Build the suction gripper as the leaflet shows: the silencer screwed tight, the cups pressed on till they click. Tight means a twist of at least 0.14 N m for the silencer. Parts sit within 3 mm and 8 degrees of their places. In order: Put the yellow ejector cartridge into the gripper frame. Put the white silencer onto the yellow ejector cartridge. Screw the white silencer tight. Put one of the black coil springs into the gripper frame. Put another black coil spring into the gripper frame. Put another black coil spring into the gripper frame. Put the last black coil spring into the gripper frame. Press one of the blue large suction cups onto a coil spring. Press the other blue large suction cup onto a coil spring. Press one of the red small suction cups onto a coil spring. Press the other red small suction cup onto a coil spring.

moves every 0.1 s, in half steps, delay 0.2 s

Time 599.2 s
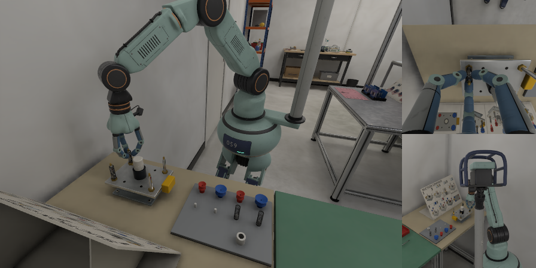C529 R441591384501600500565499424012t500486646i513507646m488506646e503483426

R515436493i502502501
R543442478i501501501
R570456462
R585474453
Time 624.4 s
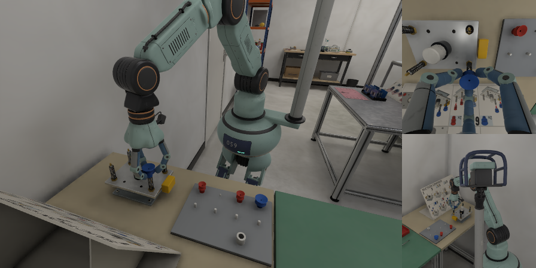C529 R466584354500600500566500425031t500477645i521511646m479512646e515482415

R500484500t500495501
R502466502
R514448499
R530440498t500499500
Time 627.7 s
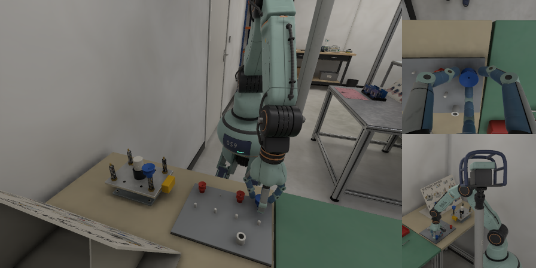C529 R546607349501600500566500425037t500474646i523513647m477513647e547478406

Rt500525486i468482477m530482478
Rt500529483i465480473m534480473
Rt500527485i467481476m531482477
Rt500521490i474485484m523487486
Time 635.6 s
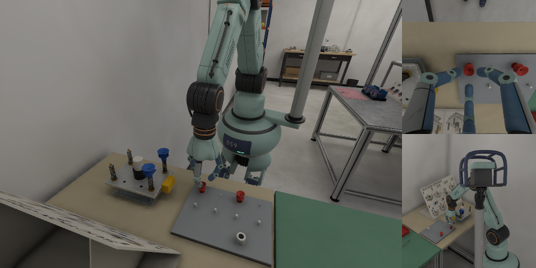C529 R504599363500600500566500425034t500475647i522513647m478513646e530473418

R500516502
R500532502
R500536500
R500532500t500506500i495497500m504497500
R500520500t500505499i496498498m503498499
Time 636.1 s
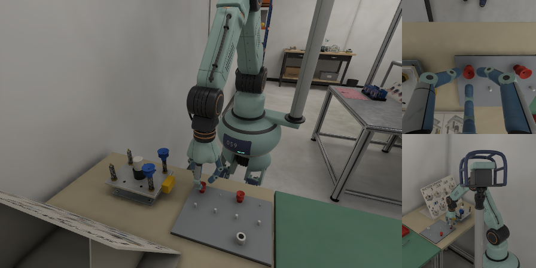C529 R504602363500600500566500425034t500475647i522513647m478513646e529474416

R500510502t500513495i483490492m516491493
R500504500t500504500i496498500m503498500
Rt500498501i502501501m498501501
Rt500510496i488493494m512493494
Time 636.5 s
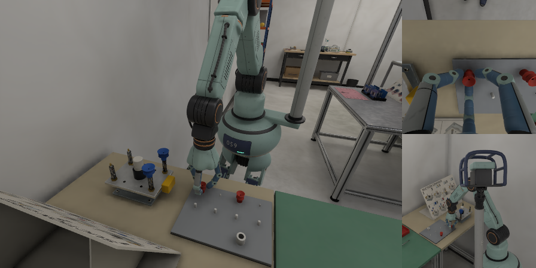C529 R504607363500600500566500425021t500481645i516509645m483510645e528477414

Rt500522487i473485480m527485481
Rt500524485i471484478m529483478
Rm528484479
R500496500t500523486i472485479
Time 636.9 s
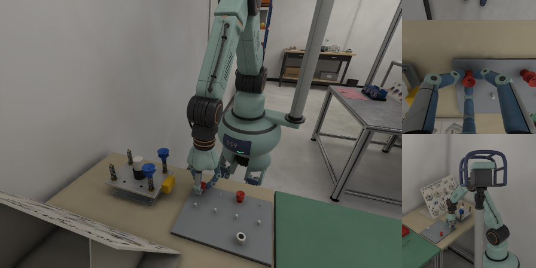C529 R504607363500600500566500425017t500483645i514508644m485508644e528477414

R500486498t500522487
R498474498t500523486i472485478m527484478
R496454501t500524485i471484476m529483477
R488436502i471483476
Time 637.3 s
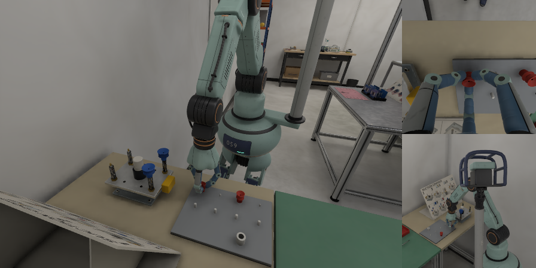C529 R504606363500600500566500425013t500485644i512507643m487507643e528476414

R472420501m530483476
R453412501
R435414500
R421428503t500525484i469482474
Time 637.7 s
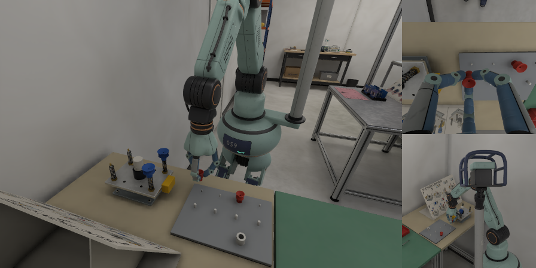C529 R500593363500600499566500425015t500484644i513507644m486508644e530471421

R409442503
R403454502502500500500
R396464501
R394472502
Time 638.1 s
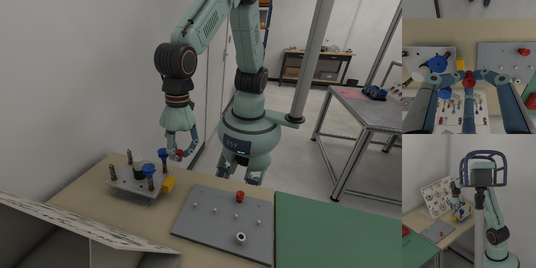C529 R484576363500600499566499425016t500484644i514508644m485508644e527469426

R394482502
R392492500
R392504500
R396514501
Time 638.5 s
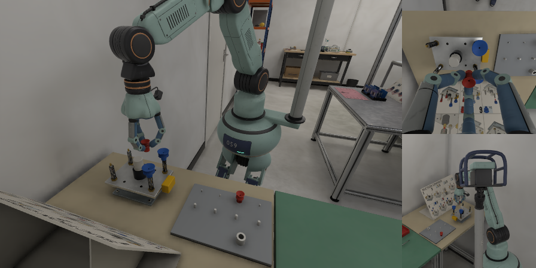C529 R460570364501600500566500425016t500484644i514508644m485508644e516476423

R417526502
R445536500
R471536499
R490530500
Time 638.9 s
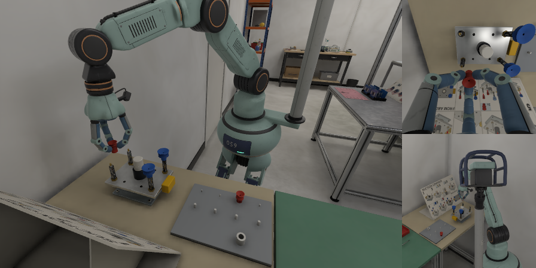C529 R438573364501600500566499425017t500484644i514508644m485508644e503489419

R498520500
R502512500
hold
hold
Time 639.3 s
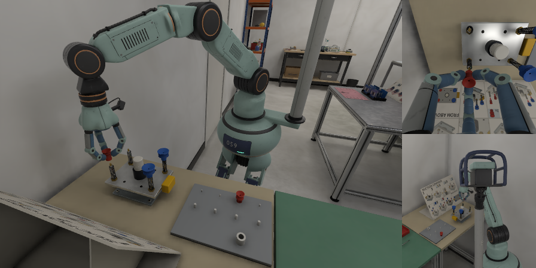C529 R435579364501600500566500425017t500484644i514508644m485508644e499493418

hold
R500508502
R500516502
R500518502
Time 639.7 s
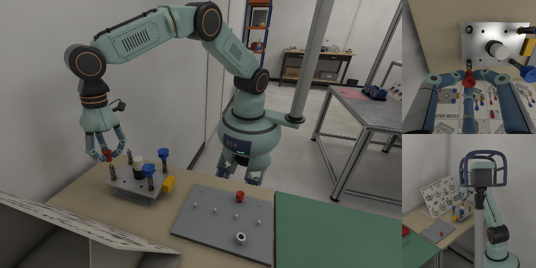C529 R435580364500600500566500425017t500484644i514508644m485508644e500493418

R498514500
hold
hold
hold
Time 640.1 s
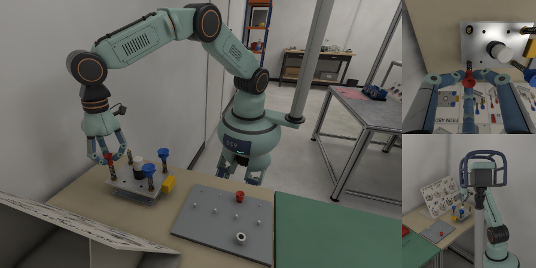C529 R435583364500600500566500425017t500484644i514508644m485508644e499494418

R500512500
R500520500
R500524500
R500524500
R500520500
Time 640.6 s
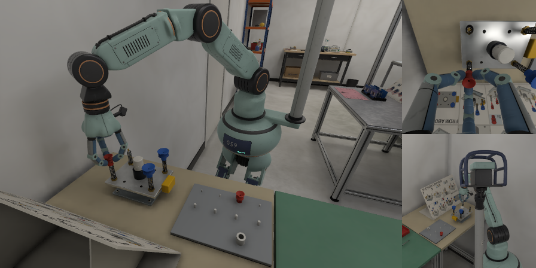C529 R435584364500600500566500425017t500484644i514508644m485508644e499494417

R500516500m532482474
R500506500
R500498500
R500496500
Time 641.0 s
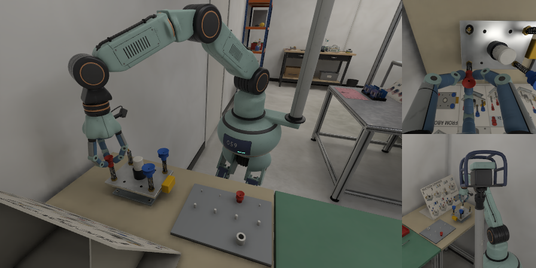C529 R435585364500600500566500425017t500484644i514508644m485508644e499495417

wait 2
R500498500t500514493i482490489m518490489
R500500500t500501500i499500500m501500500
Rt500498500i501501500m498501500
Rt500497500i502501500m497501500
hold
R500500500
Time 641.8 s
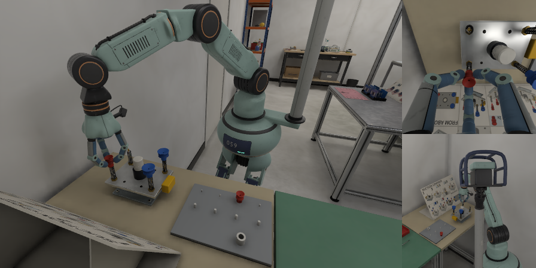C529 R435584364500600500566500425021t500482645i516509645m483509645e499495417

R500484500i501500500
R502466500
R512448500
R526438497i501501500m500501500
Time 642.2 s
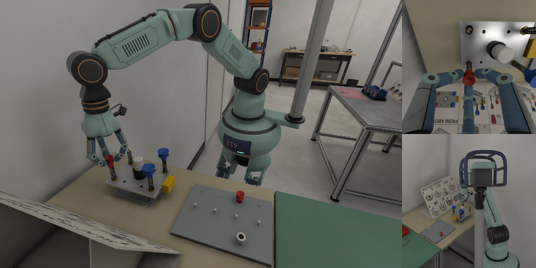C529 R435582364500600500566500425024t500480645i517509645m481509645e499494418

R556444493t500497501i503502501m498502501
R584464492t500496501i503503501
R600482491t500496501i503502501m497502501
R606498488t500497501i502502501m498502501
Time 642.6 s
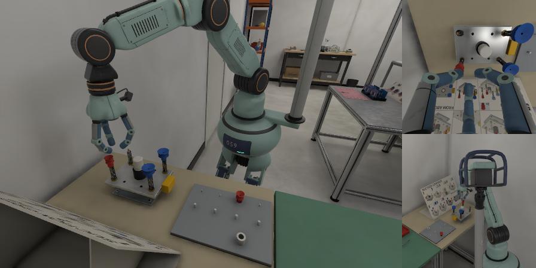C529 R444570363500600500566500425027t500479645i519510645m481511645e505486420

R606508488
R602516489
R600522489
R602526489i501500500
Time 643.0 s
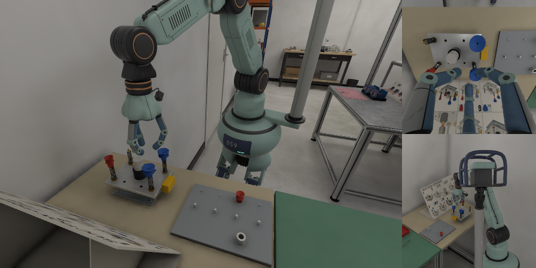C529 R467570361500600500566500425033t500475646i521512646m479512646e518475423

R602528489
R598530490
R600534489
R596534490
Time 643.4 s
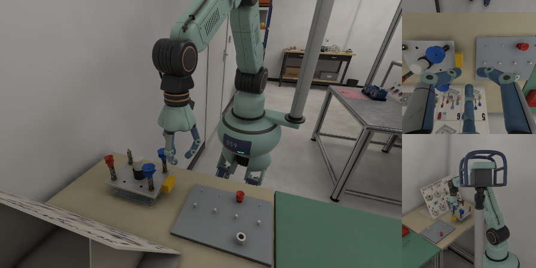C529 R489576359499600500566500425034t500475646i522512646m478513646e528470424

R596538490
R596540490
R596544490
R592546489
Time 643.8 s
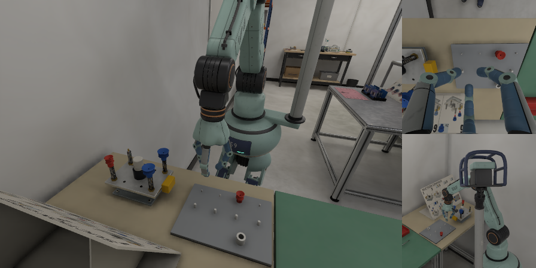C529 R511584356499600500566501425034t500475646i522512646m478513646e535468422

R573542490
R554538494
R534532498
R516526499
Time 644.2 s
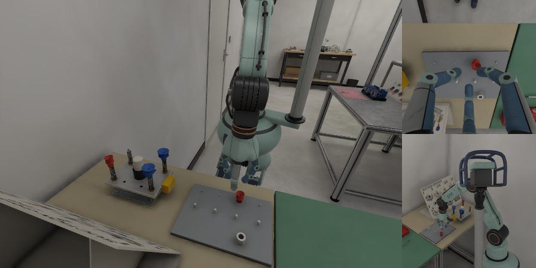C529 R529594354499600501566501425034t500475646i522512646m478513646e541470417

R504518499
R500510500
hold
hold
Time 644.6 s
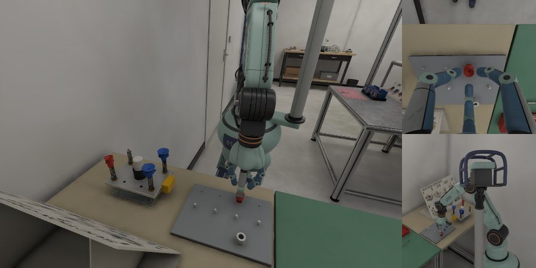C529 R532599354500600500566500425034t500475646i522512646m478513646e542472414

hold
R500508498498498500500
R497516496
R497524496
R497528496
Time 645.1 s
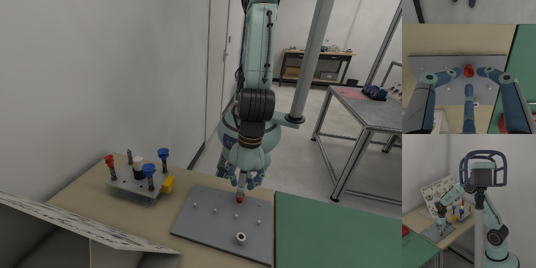C529 R532600354500600500566500425034t500475646i522512646m478513646e542473413

R499528496
R500520498t500506500i495498500m505497500
R500512500t500505499i497498499m503498499
R500508500t500513495i484491493m516491493
